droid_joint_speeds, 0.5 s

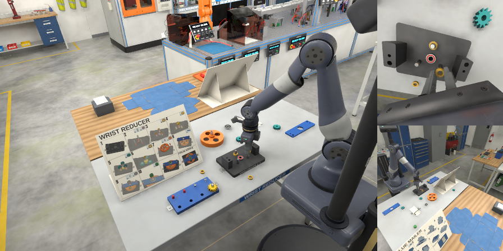R joints -27 28 110 -1 43 -3, 370 158 66, 0 -1 -100, 51 -86 1, 21. Torso joints 526. Base. Camera -291 805 834, 74 -38 -56, -51 -86 -8

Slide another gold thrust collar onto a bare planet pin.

[0.00, 0.15, 0.03, 0.00, -0.18, 0.00, 1.00, 0.000, 0.000, 0.000, 0.000]
